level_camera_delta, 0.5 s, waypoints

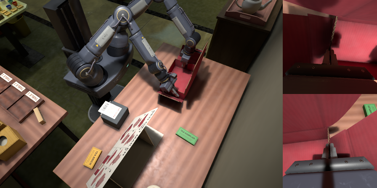R 156 920 608, 57 75 -35, -52 0 -85, 3. L 226 917 841, -10 99 5, -46 0 -89, 3. Base. Camera 955, -6 83 56, 100 7 0

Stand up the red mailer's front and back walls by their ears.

R500517503502497503501 L500503499500500500501 B500500500
